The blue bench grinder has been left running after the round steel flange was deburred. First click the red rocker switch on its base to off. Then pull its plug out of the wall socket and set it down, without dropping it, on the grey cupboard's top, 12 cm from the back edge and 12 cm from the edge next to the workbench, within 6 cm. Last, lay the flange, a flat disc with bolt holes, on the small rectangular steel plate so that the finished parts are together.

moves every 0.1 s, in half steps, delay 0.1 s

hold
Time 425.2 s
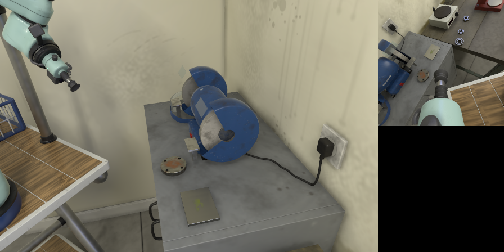C531 R430557395565557450436505423040e349470368

R499498502
hold
hold
R498500499
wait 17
R512490485496498501500
R528478468492498504500
R545468452488496504500
R559462442483492505500
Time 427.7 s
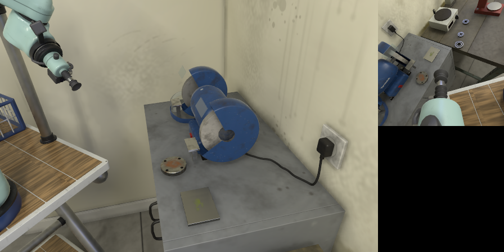C531 R433555391565556449437502422040e349470367

R569464444478490507500
R574468454473490510500
R569478472471490509500
R559488489469488508500
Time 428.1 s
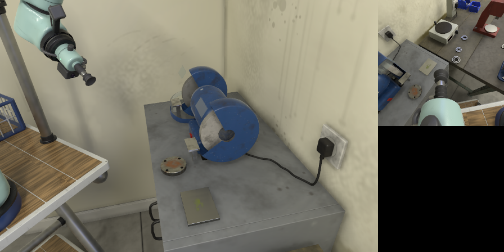C531 R448548379565552445443485419040e353468365

R547496506468484506500
R536504517471482505500
R529512525473480505500
R526518528472478507500
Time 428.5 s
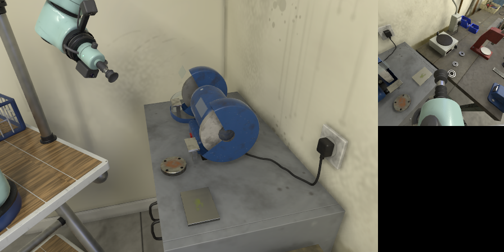C531 R460547379569542441454464419040e372466363

R525524532474476508500
R523530536478474509500
R524536540481474510500
R526542541483472511500
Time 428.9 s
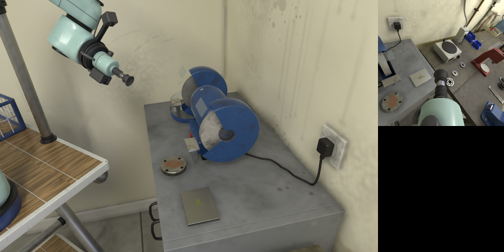C531 R466552386577536447471446421040e393468359

R528546542485470514500
R526550541486470514500
R525554543489470513500
R525556543491470514500
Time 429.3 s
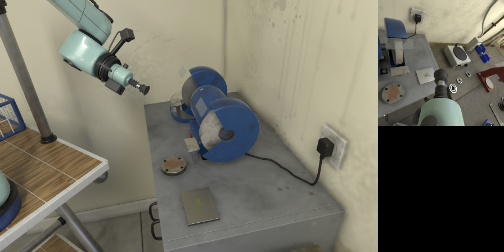C531 R472563395583539460495435425040e411473360

R524560545495468515500
R524562545499468515500
R524566547504468514500
R521570550505468515500
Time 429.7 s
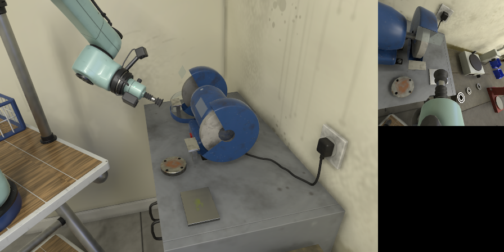C531 R478576405586547479519432429040e426480361

R516572550508468513500e568548501
R513576553513468511500e572556500
R505578557516472508500
R499578561519476507500
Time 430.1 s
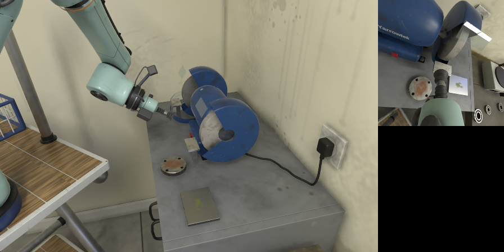C531 R483593417583556503543439433040e441490362

R493578561521482505500
R487574561524486504500
R483560553522490504500
R483546543516494502500
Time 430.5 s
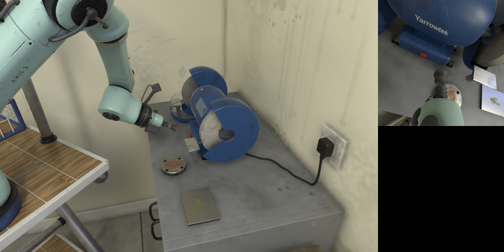C531 R482611430579557523555452431040e456507367

R487532531513498500500
R490522522511498500500
R494510511
hold
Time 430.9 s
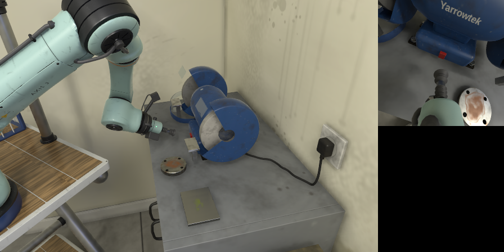C531 R480619438578555532557460428040e462517371

R497498501
hold
hold
hold
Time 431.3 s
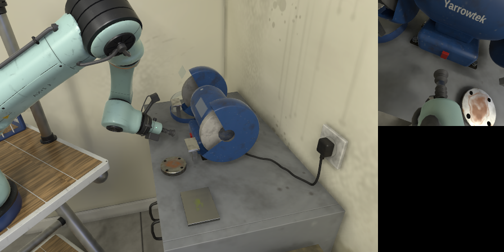C531 R479620438577554532557461428040e462518372

R496496499
R496494499
hold
hold
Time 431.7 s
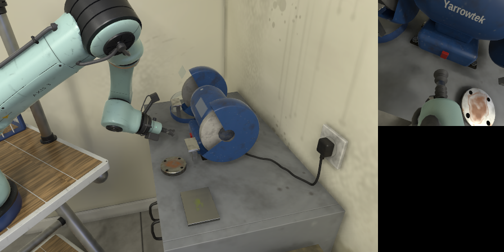C531 R479619438578554532557461428040e462518372

hold
hold
R505504504
R514510507
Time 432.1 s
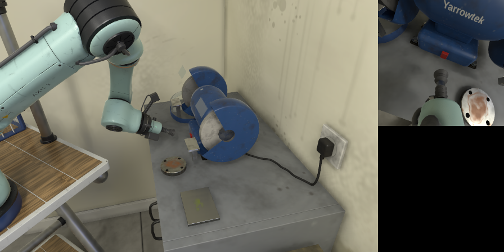C531 R479619438577554532557461428040e462518371

R529520513
R539526516
R533522514
R524514511
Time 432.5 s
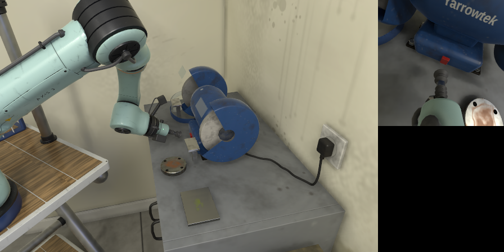C531 R486624441578554532557461428040e464522372

R521512507
R517512506
R514510507
R513508507
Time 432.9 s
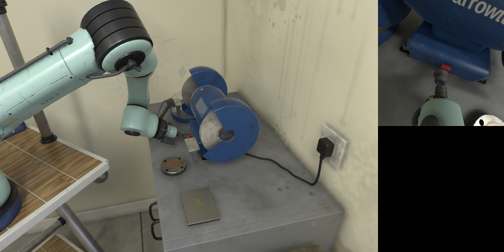C531 R491627443577554532557461428040e466526373

R513506507
R511506504
R508502503
hold
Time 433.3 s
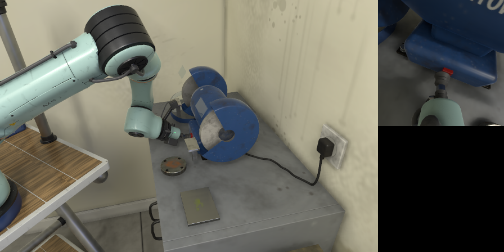C531 R493629444577554532557461428040e467528374

hold
R488482492
R469466480501502503500
R451448466503502503500
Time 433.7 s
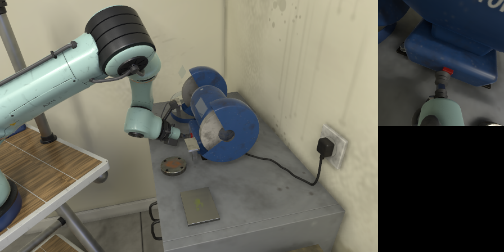C531 R492628443578554532557461428040e467527373

R438436453505502504500
R447434434505502504500
R465440418503502503500
R488452407503504503500
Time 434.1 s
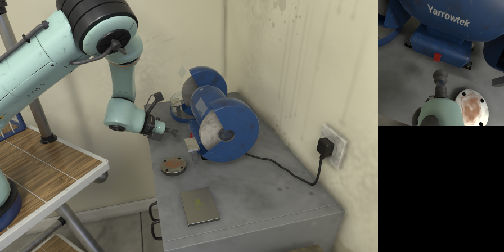C531 R481616433576555533557465426040e461514364

R508462399504504506500
R522468397
R525470399503502503500
R527472399506502502500
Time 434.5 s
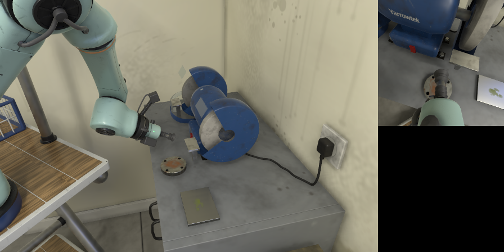C531 R482607411575557533557468424040e451500346

R532474399506502502500
R542474405504504499500
R556476414506506494500
R571480425510506491500
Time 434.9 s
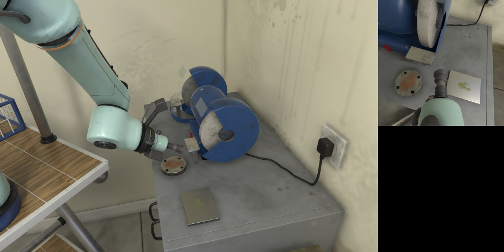C531 R490601389575557533556472422040e439493327

R585486439512506485500
R596492462511508481500
R602496481512510477500
R606502499513510475500
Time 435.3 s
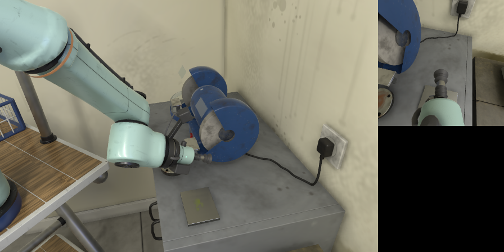C531 R509599375582546534549473417040e439500313

R607506510514508473500
R606506518514508473500e561590494
R605506520514510473500e559588506
R604506524514510473500e560592515
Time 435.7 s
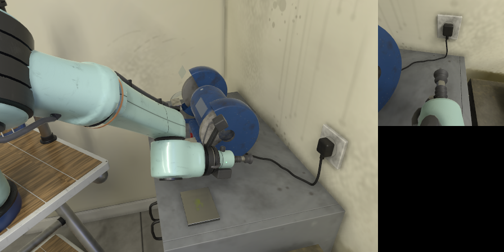C531 R533600376591526531538474411040e451519308

R601506525513512475500
R584506526509510480500
R565504525507508486500
R546502520506508489500
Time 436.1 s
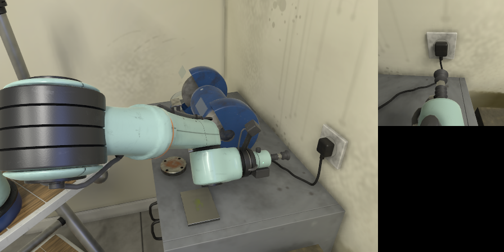C531 R555602381596507526526476406040e463537312

R530502517503506492500
R516500510
R503498503501500498500
hold
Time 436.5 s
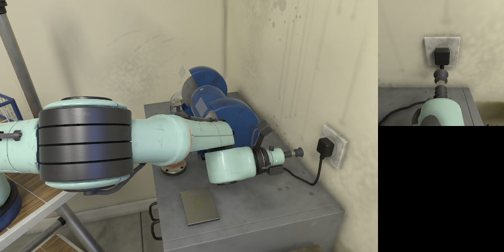C531 R563603384598501522521477405040e467543317

hold
R497496501
hold
R497496501
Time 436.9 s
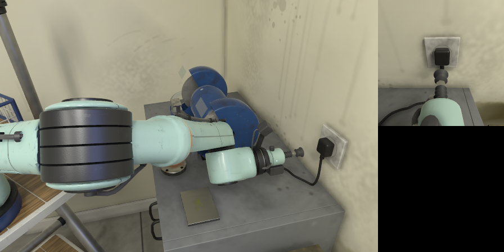C531 R563603384598500522521478405040e467544317

hold
R497496501
hold
hold
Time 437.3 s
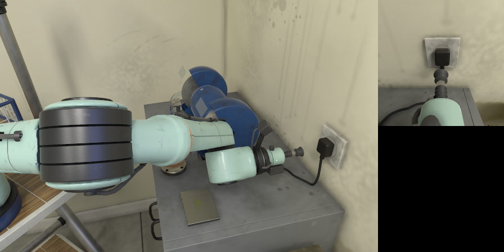C531 R563602384598500522521478405040e467544317

hold
hold
R509498503
R523496506
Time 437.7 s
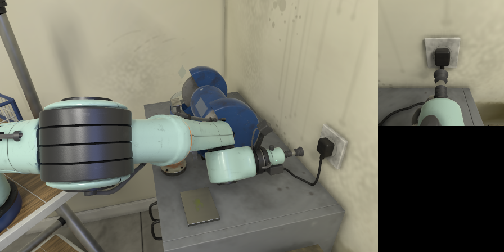C531 R563602384598500522521478405040e467543317

R535496508
R543496509
R538498507
R523498506500500500460
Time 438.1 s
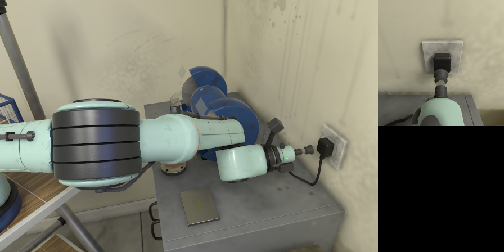C531 R571602385598500522521478405040e469546321

R515496505
R511496504
R508498501
R506498502
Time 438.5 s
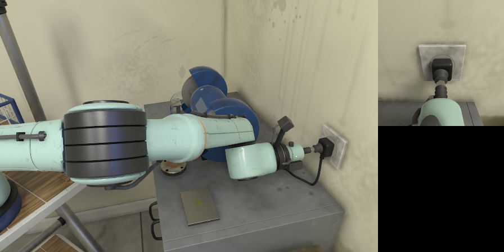C531 R576602386598500522521478405000e470548323

hold
hold
R500498500
R496498501
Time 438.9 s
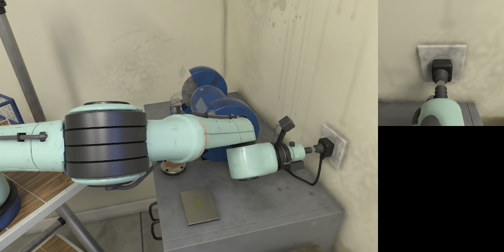C531 R576602386598500522521478405000e471548324

R492498499
R488498498
R484498497
R482498498
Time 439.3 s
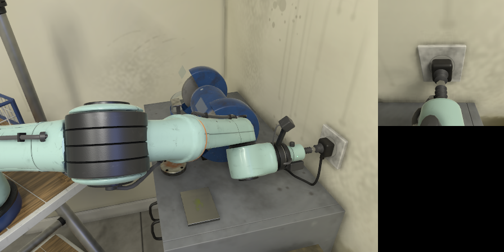C531 R576602386598500522521478405000e470548323

R478498496
R475498498
R472498496
R476498496
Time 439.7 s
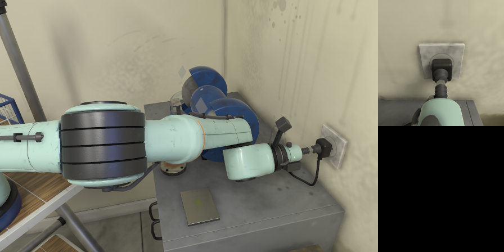C531 R573602386598500522521478405000e470547322

R474498495
R473498497498500499500
R472498496492496499500
R470498496485490501500
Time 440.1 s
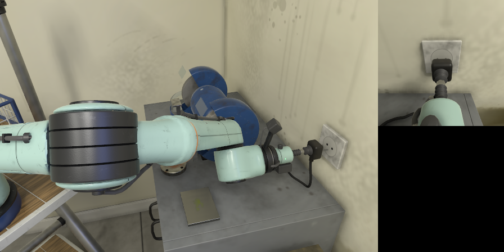C531 R568602384598500522521477405000e468545319

R465500496478484503500e484458490
R463504496473480505500
R465506496471480505500
R470508496471480505500
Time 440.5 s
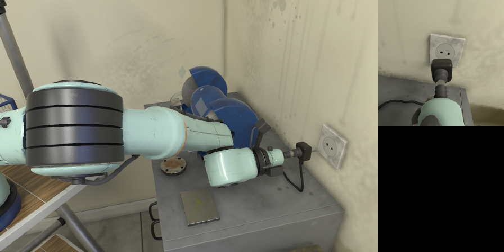C531 R560603383595506532532463413000e465537316

R473510499471478505500
R475512500471478505500
R478512501471480505500
R480512503471480505500
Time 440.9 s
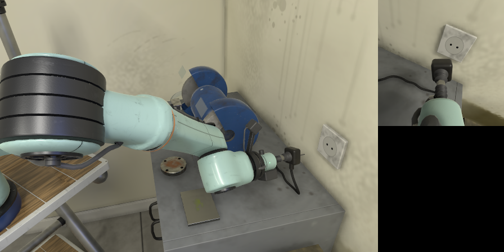C531 R554605382588517544546446429000e462530315

R482514502471480505500
R484516503471480505500
R484518503471480505500
R486518504471480505500
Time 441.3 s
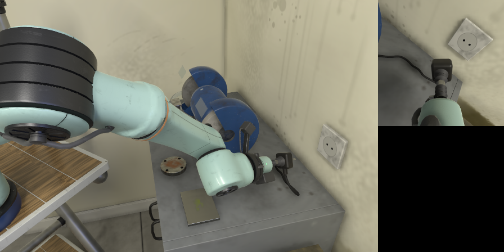C531 R550609382580530552557434450000e460524318

R487522502471480505500
R489524502471480505500
R492524504471480505500
R493526502471480505500
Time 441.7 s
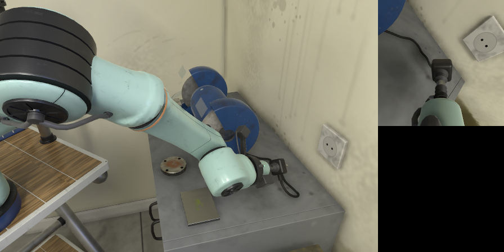C531 R547614383571544555565428475000e459521321

R495530502471480505500
R497532503471480505500
R499526502475484504500
R499520502482488504500
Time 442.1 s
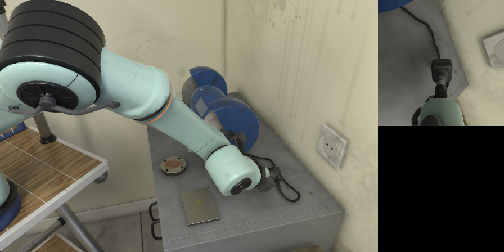C531 R546620383561559554569427502000e461520327

R499516502489492502500
R499512502
R499510502
R499508502
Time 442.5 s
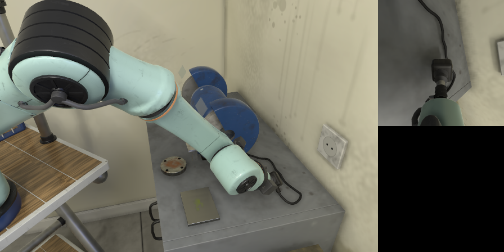C531 R546624382556564552569429513000e462521330

hold
hold
hold
R499500504500500500530
hold
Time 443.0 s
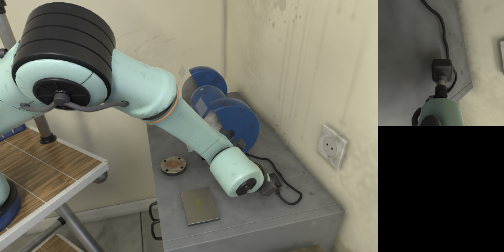C531 R546625382556564552569429513000e463522330

hold
hold
hold
hold
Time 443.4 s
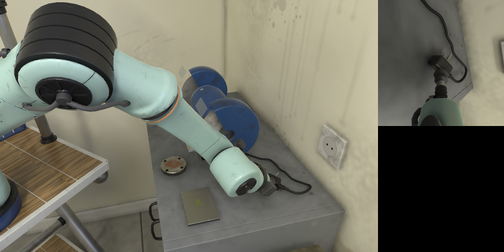C531 R547626383556564552569429513040e463522330

hold
hold
hold
R488484492497498501500
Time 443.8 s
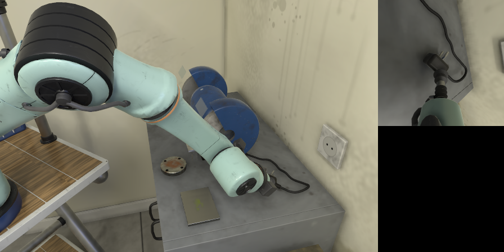C531 R546625383556564552569429513040e463522330

R474470482494496504500
R448462473486494510500
R421462470477488517500
R409476476472486520500
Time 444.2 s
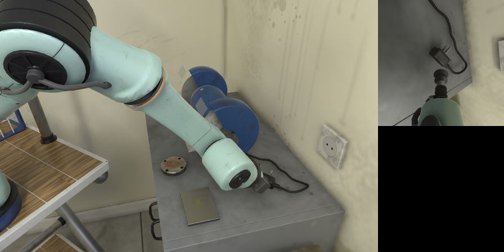C531 R538619378551571548572434521040e458515329

R406494484472486520500
R406502490471484522500
R406504490469484521500
R403504498469486521500
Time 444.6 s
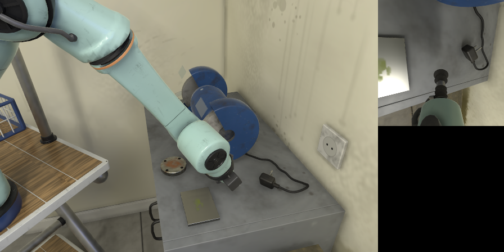C531 R518618375533587536577453542040e449501335

R404504506471486522500e470462561
R405504523472484520500e471468570
R407502541472486520500e472472585
R416500564475488517500e474480592
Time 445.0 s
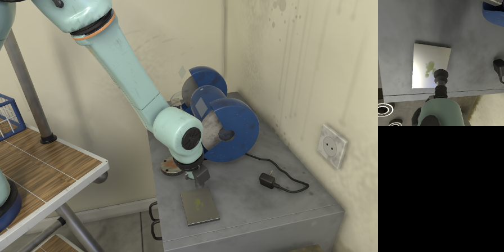C531 R497620378516597519577476559040e442492350

R429500581480490514500
R448498594486492510500
R463496599491496507500
R473496588494498504500
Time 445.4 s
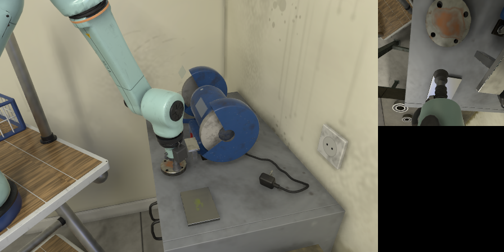C531 R484620396507600506574491566040e437489369

R482496570497498503500
R486496552497498501500
R490498535
R495498520
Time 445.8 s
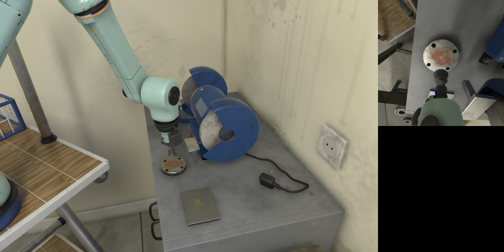C531 R480619410505600503574494567040e435490379

R498498506499500502500
hold
hold
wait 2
R498500499
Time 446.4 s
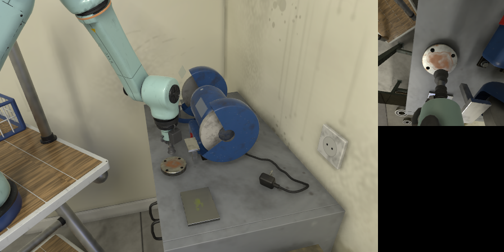C531 R480619412504600503574495567040e436490380

R499500497
hold
hold
hold
R498518499
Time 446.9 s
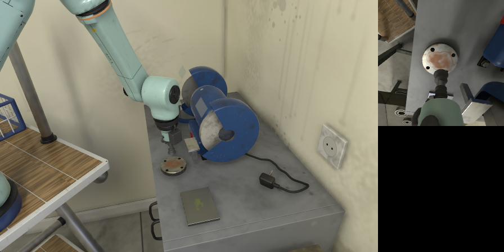C531 R480619412504600503574495567040e436490380

R498538499
R497542501
R497536501501500498460
R498524499
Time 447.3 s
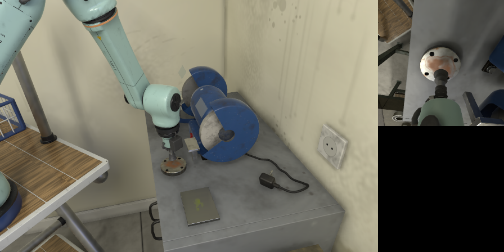C531 R480626412504600503574495567040e439494384

R498516499500500500500
R497510501
R497506501
hold
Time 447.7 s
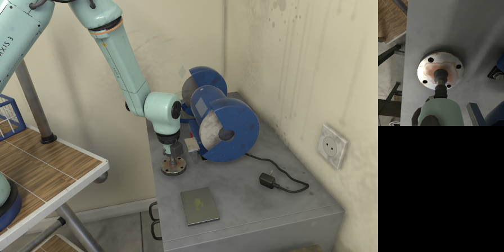C531 R480631412504600503574495567000e440497387

hold
R497490497
R497478490
R501460479e489472460
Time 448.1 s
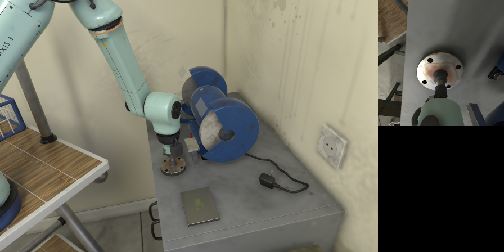C531 R480630411504600503574495567000e440497387

R506450466e488468445
R517458445e497476437
R530474426e508488437
R538486418e516498438
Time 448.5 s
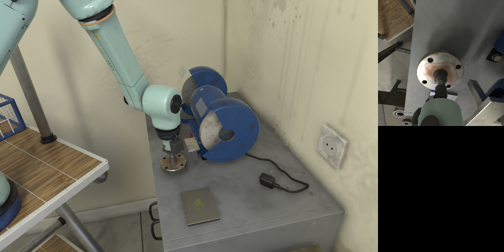C531 R482622404504600503574495568000e438491377

R539494419e519504439
R539498419e519508441
R539500420e518510443
R535506432e520516454
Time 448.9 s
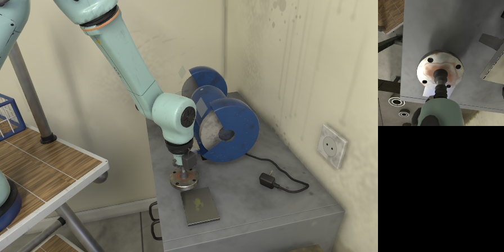C531 R491622385504600503574495568000e442492363

R531516447e524520468
R522520468e521522482
R515518482e518518491
R505512491e513512500
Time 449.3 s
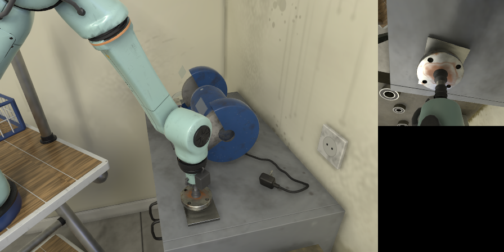C531 R498626373504600503574495567000e447496355

R499508497e508508503
R497504501e505504504
R499500502e504502501
Re502502501
